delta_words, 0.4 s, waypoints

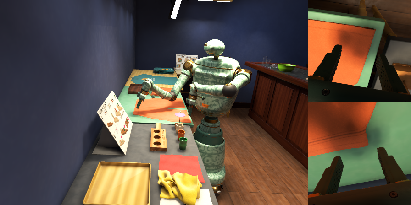R -109 611 1625, -37 93 0, -1 0 -100, 56. L 308 609 1516, -10 99 2, -9 1 -100, 56. Base. Camera 691, 1 33 94, 100 -4 0

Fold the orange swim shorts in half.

R left 3 down 5 tipright 3 L left 1 down 5 near 1 tipaway 0 B500500500
